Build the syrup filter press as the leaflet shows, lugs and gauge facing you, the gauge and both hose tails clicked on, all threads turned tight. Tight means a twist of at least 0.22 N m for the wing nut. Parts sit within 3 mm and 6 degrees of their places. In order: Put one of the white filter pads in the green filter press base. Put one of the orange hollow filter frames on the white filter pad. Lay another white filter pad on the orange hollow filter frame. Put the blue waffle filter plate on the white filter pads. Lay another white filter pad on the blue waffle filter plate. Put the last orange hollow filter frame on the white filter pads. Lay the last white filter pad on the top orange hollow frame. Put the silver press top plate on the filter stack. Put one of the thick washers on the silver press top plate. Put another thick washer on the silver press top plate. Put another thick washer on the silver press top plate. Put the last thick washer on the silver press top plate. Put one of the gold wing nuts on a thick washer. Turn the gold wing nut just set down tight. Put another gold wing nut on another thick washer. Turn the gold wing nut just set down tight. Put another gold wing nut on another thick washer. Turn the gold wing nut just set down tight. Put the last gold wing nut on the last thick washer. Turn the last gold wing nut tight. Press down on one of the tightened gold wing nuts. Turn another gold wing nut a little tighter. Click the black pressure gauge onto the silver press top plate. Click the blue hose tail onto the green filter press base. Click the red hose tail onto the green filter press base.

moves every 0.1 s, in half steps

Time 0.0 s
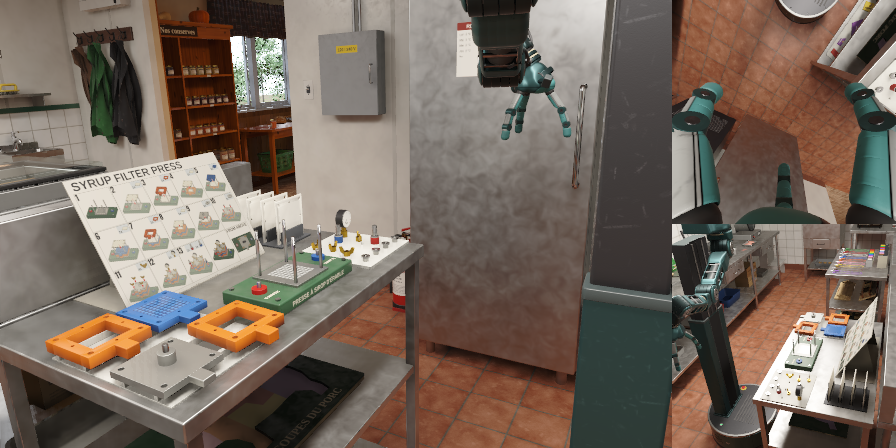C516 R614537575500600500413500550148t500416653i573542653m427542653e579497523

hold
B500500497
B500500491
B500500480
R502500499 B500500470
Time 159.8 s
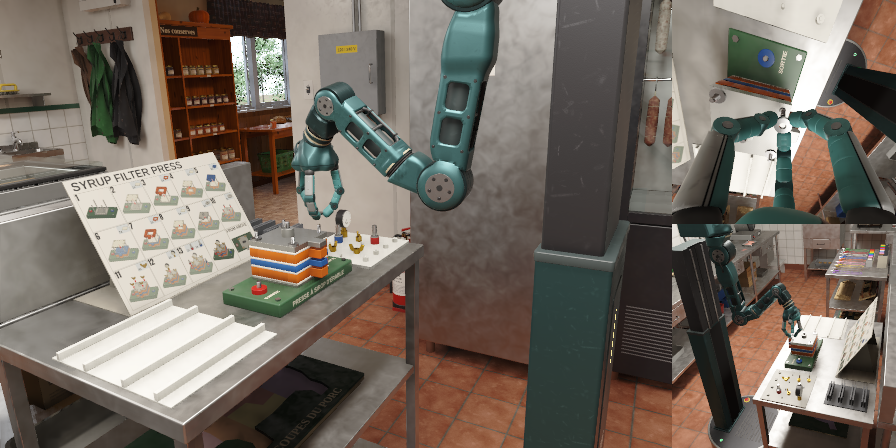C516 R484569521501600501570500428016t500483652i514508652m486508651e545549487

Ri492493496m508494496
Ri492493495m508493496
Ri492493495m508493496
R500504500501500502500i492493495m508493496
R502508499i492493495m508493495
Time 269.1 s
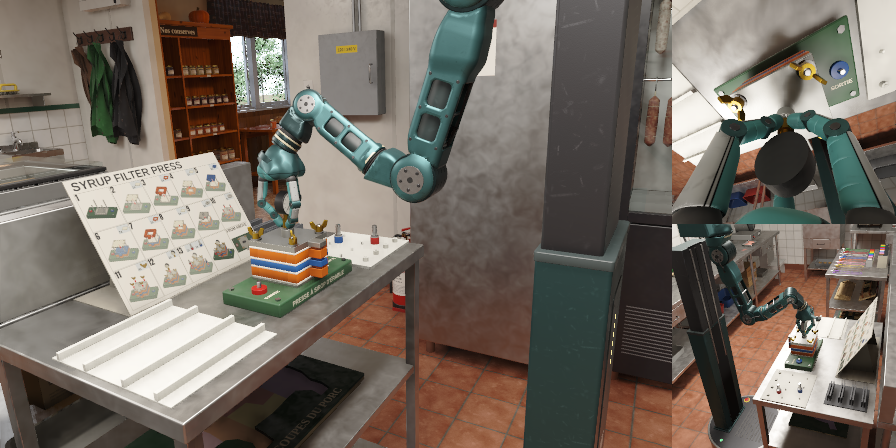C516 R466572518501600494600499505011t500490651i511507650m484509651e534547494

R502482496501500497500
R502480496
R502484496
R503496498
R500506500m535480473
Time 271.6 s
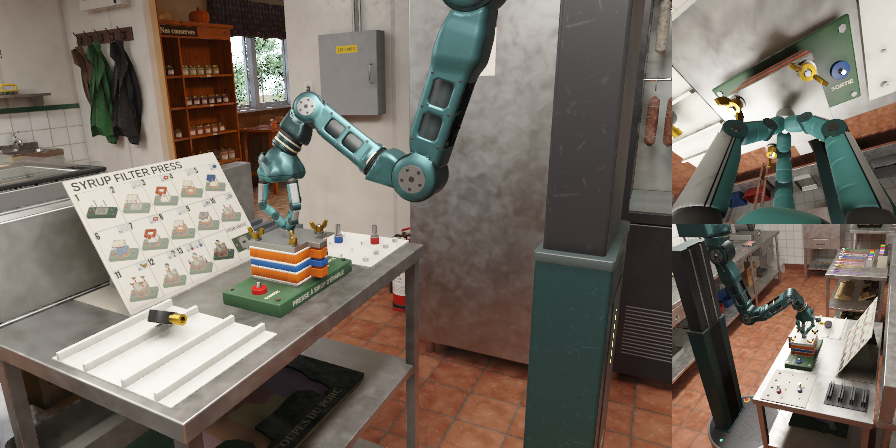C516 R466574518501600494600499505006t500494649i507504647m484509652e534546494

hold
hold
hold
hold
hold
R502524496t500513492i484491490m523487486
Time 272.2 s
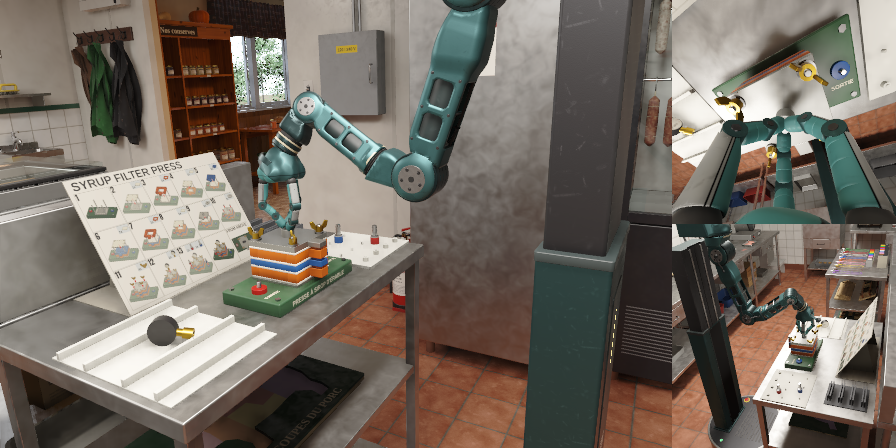C516 R466574518501600494600499505006t500494649i507504647m484509652e534546494

R502520496t500502499i497498499m504498499
R502510496t500499500i501500500m499500500
R501496494t500498500m499501500
R500478493t500498500i501501500m498501500
R496458488500498500500t500498500i501501500m497502500
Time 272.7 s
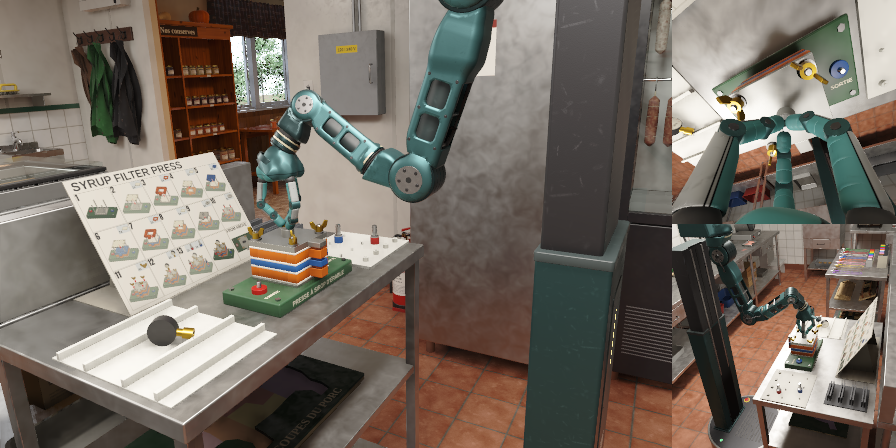C516 R466572518502600494600498505010t500491649i510506648m483510652e533546494

R479452470500494500500t500489501i508505501m493504500
R460458452501488497500t500481502i515509503m489506500
R437474427501484494500t500479503i518510504m488507501
R420488409499480491500t500485502m492505500
R412500398497478492500m497502500
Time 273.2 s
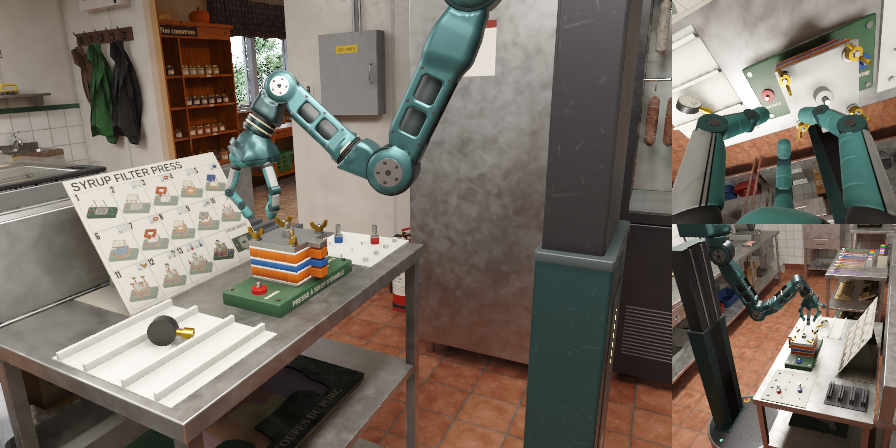C516 R454563503507600495598494517047t500469652i526515652m471517653e520542493

R413506395497476492500t500496501i503502501
R415510396498476494500
R414512397498478494500
R414514397498478494500
R414514397498478494500
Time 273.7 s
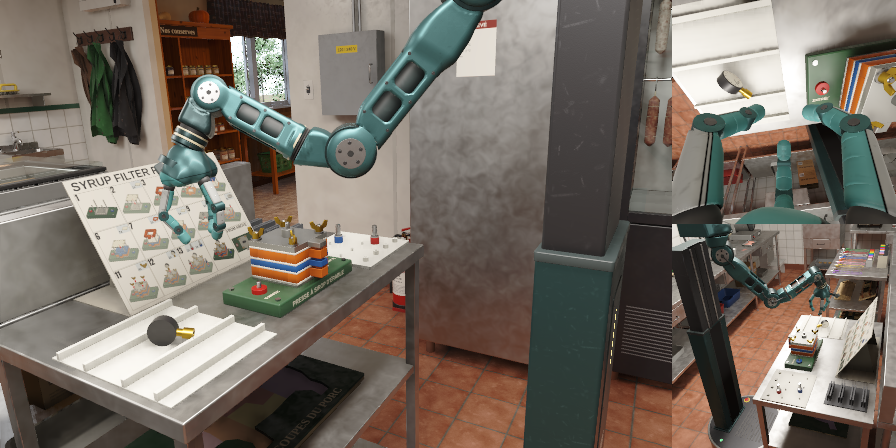C516 R431565475516599496592487537052t500466653i529517653m470517652e500530483

R417514402498478497500
R425512409497480499500
R445508431498486501500
R465504456498490501500
R484502480
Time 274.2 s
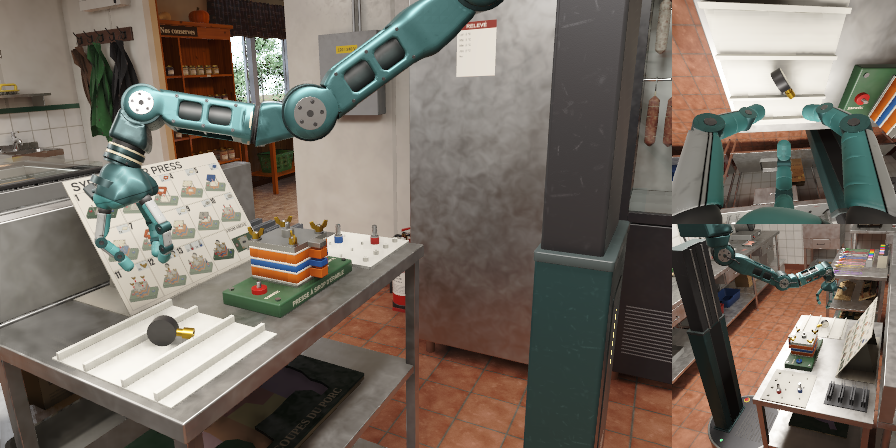C516 R415568454520598498585484551052t500466653i529517653m470517652e484512473

hold
hold
hold
hold
hold
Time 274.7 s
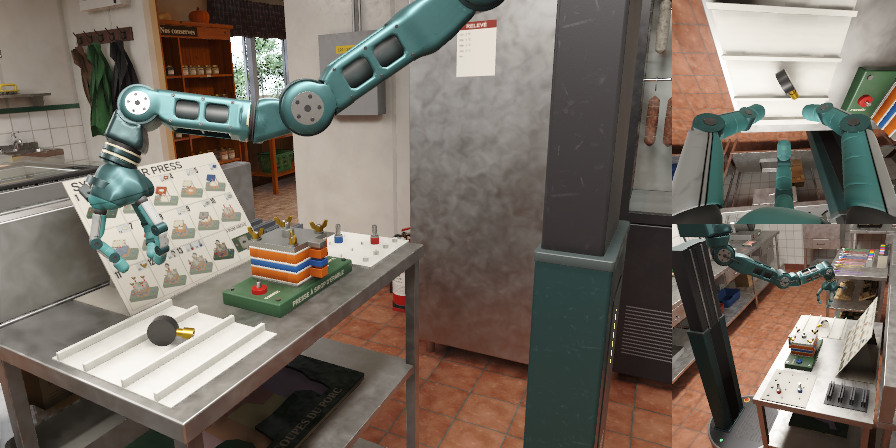C516 R414568454519598498584485551052t500466653i529517653m470517652e484511473

R498502501
hold
hold
hold
R500504500
R500516500e501518502
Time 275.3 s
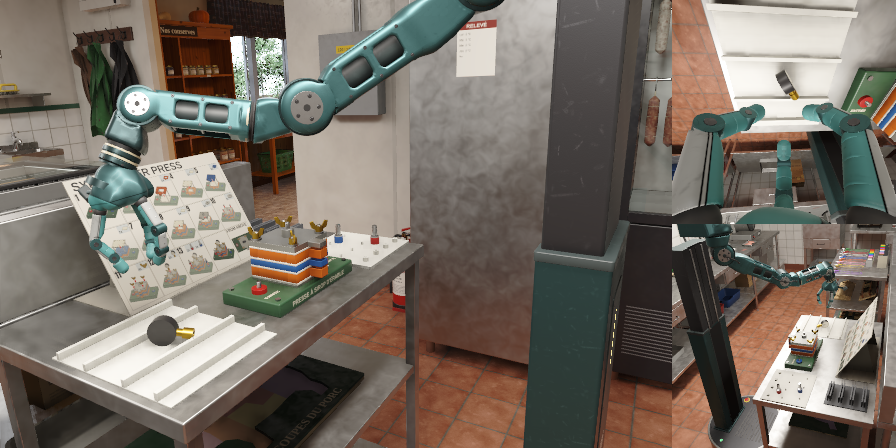C516 R414568454519598498584485551052t500466653i529517653m470517652e484511473

R500532500e501536502
R501546502e501548502
R500554500e501546502
R500556500e500544500
R500548500e500544500
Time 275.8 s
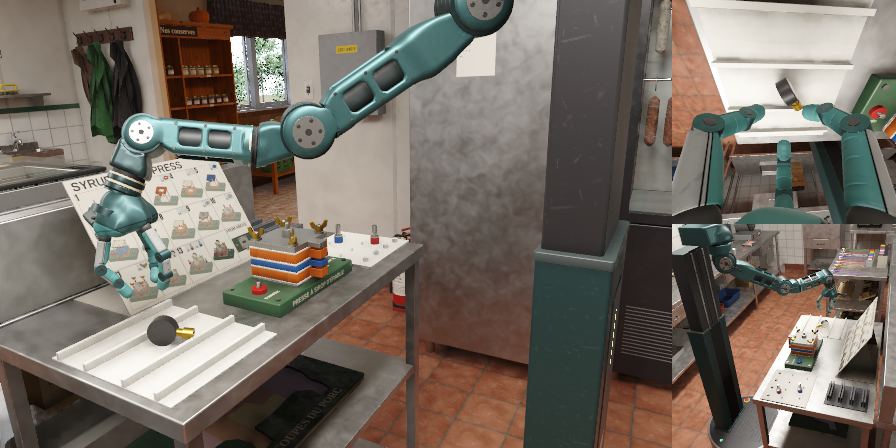C516 R414581454519598498584485551052t500466653i529517653m470517652e484522473

R500542500e500546500
R500542500e501546502
R500538500e500546500
R500524500e500538500
hold
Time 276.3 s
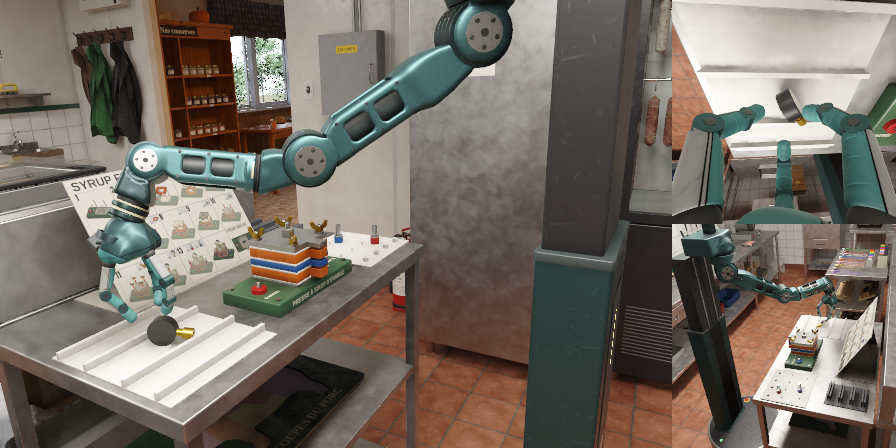C516 R414591454519598498584485551052t500466653i529517653m470517652e484534473

R500500500
hold
hold
hold
Ri509505500
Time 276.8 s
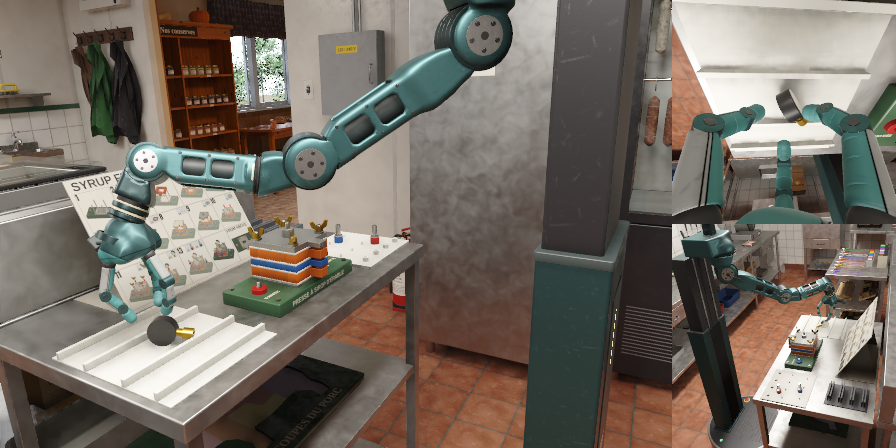C516 R414590454519598498584485551052t500466653i529517653m470517652e484534473

hold
Ri508505500
hold
hold
hold
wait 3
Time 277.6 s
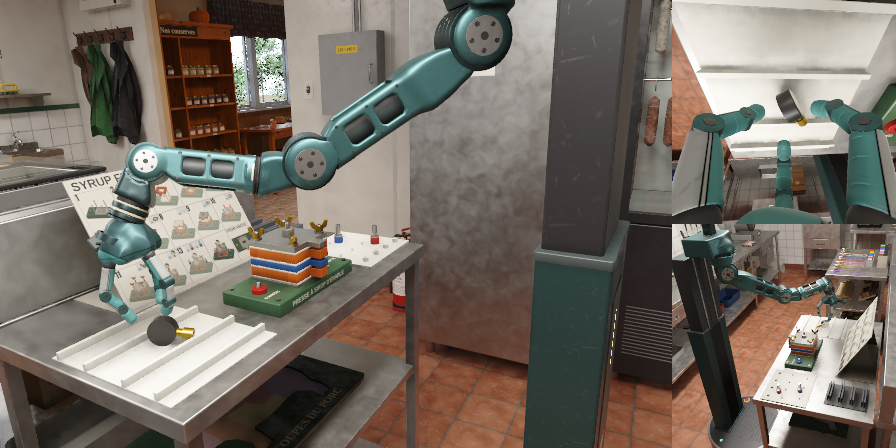C516 R414591454519598498584485551059t500466653i538522653m470517652e484534473

R503508501498500501500
R506516501499500503500
R509530503499500503500
R510538500499500503500
R508540502
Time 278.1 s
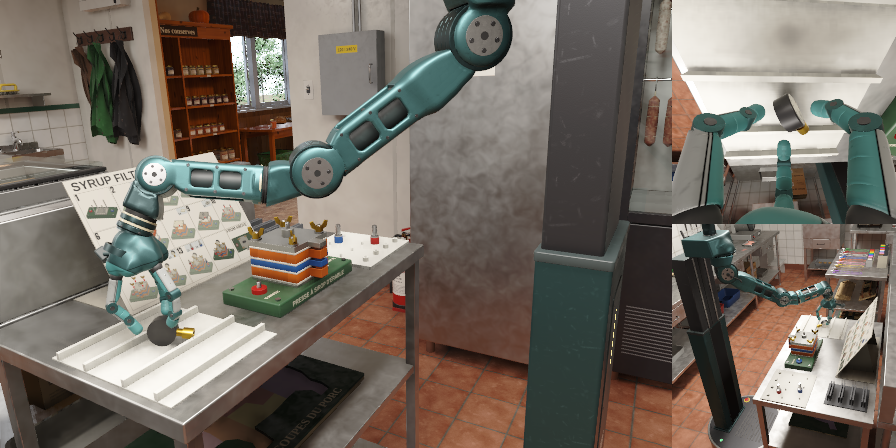C516 R416597454517599497585487551059t500466653i538522653m470517652e486538474

R506534498
R504524499
R502514499
R501506502
hold
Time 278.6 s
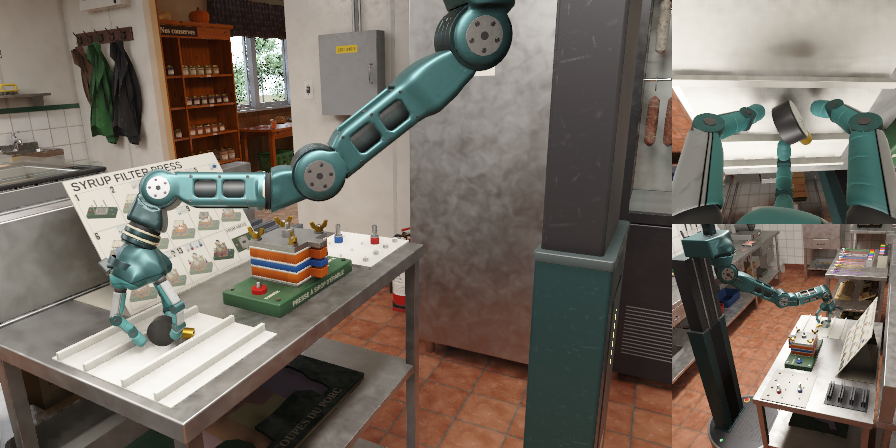C516 R417602454517599497585487552059t500466653i538522653m470517652e487539474

hold
R500500500
Rt500504500i497498500m502499500
Rt500506500i495497500m504498500
hold
Rt500506500i495497500m504498500
Rt500506500i495497500m504498500
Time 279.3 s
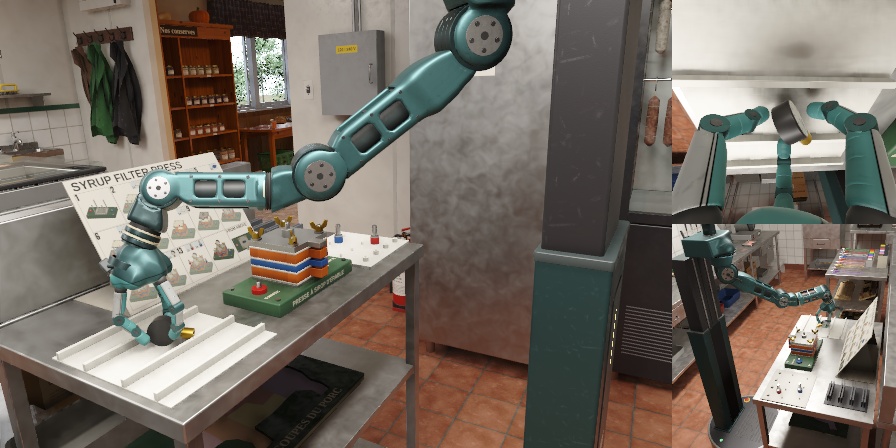C516 R417602454517599497585487551048t500472653i534519653m474515652e487539474

Rt500506500i495497500m504498500
Rt500506500i495497500m504498500
Rt500506500i495497500m504498500
Rt500506500i495497500m504498500
Rt500506500i495497500m504498500
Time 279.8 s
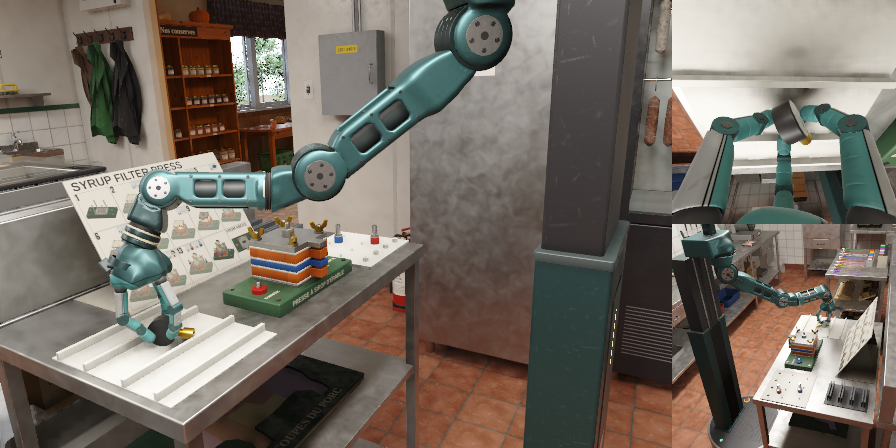C516 R416602454517599497585487551032t500481653i526515653m479512652e487539474

Rt500506500i495497500m504498500
Rt500506500i498499500m504498500
Rt500500499i500500499m504498500
Rm504498500
Rm504498500
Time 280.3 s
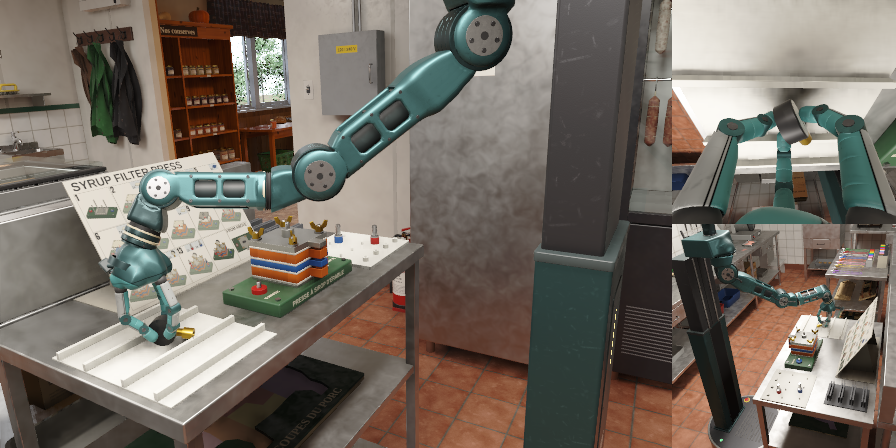C516 R417602454517599497585487552025t500485653i525515653m485509652e487539474

Rm504498500
Rm505497500
Rm505497500
Rm505497499
Ri499500500m502499499
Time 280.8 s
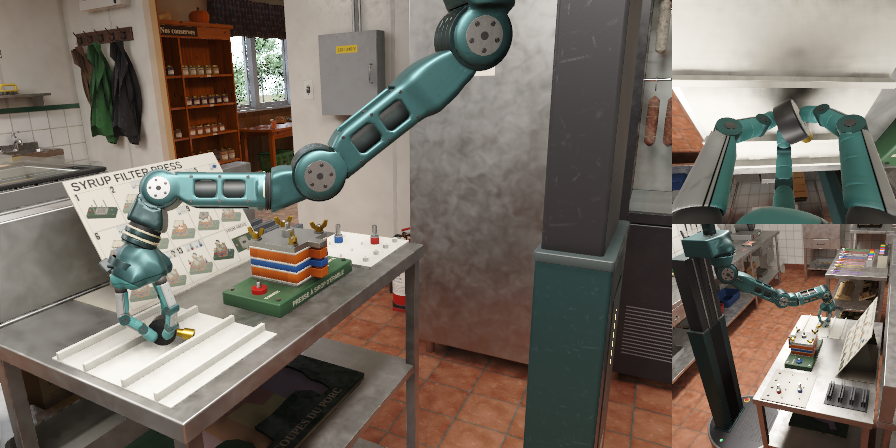C516 R417602454517599497585487551023t500484652i526515653m489506653e487539474

Rt500511495i485491494m515491490
Rt500522488i471483484m528484478
Rt500528481i462478473m535480467
Rt500520486i460477472m533481469
Rt500518488i459477471
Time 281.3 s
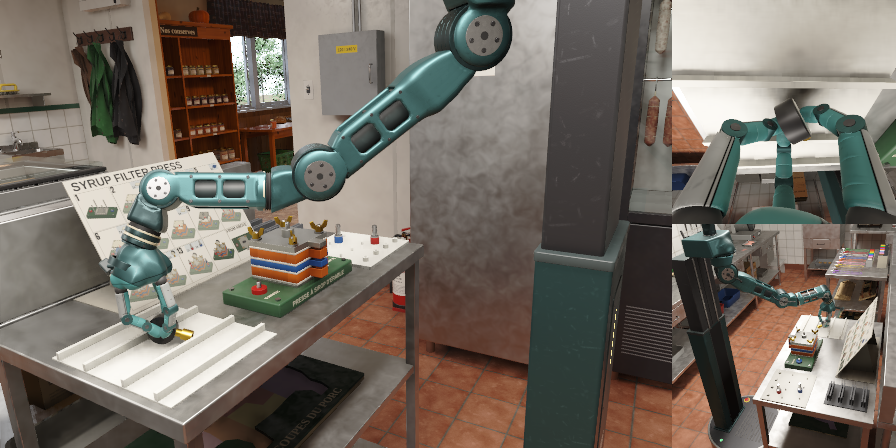C516 R417602454517599497585487551012t500494647i525515652m494504650e487539474

Ri460478472
Ri461478473m533482469
Ri461478473m533483469
Ri460478472m533483469
R500496500i460478472m533483469
R500490500i460478472m533484469
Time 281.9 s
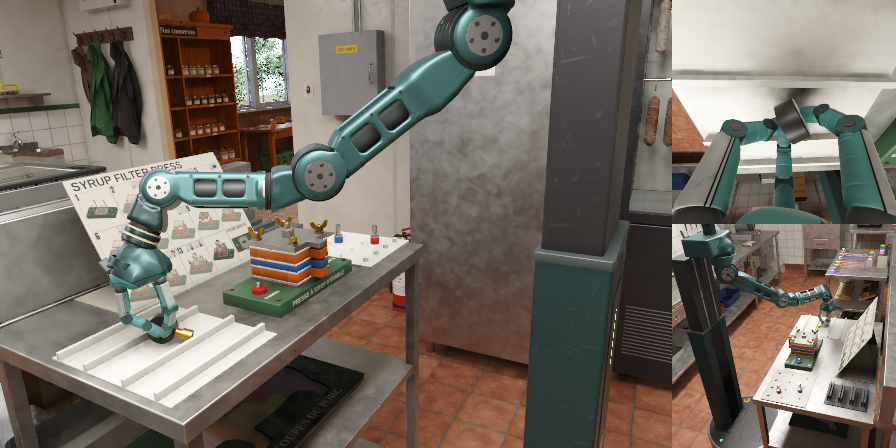C516 R416601454517599497585487552012t500494648i525515652m494504650e487539474

R500480500t500517489i460479472m533484469
R502472499i460479472m534484469
R500462500i460479472m534484469
R500458500i460479472m534485469
R500462500t501517489i460479472m534485469
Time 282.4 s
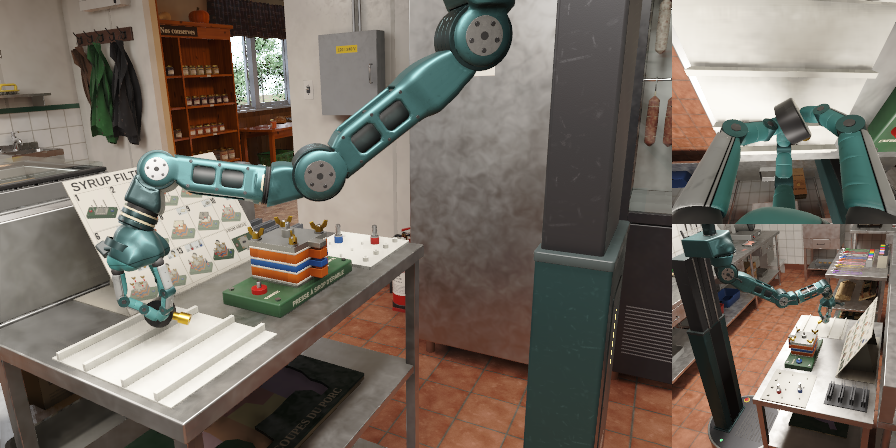C516 R416593454516599497585487551012t500494648i525515652m494504651e487539474

R503476501i459479472m534485469
R500488500t501516489i459479472m534485469
R500496500t501516489i459480472m535486469
Rt501516490i459480472m535486469
Rt501516490i459480472m535486469
R501500502500498500500t501516490i459480472m535486469
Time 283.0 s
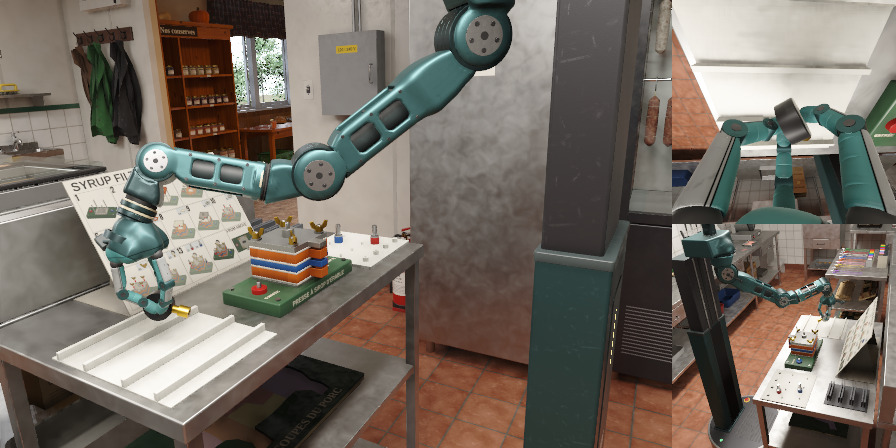C516 R417590454517599497585487551012t500494648i525515652m494504651e487539474

R501500509504490499500t501516490i459480471m535486469
R501498519512478496500t501515490i459480471m535486469
R503496532520462494500t500520485i459480471
R502494542528448491500i459480471m531482470
R504494551531436488500t500519486i459480472
